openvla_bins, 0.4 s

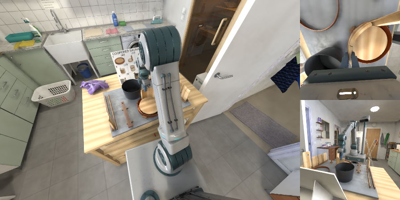R -39 -83 778, 2 62 78, 42 71 -57, 8. Base. Head -18 51. Camera 1548, 0 -63 -78

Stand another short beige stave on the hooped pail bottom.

128 128 129 128 127 128 85 128 128 128 128 128
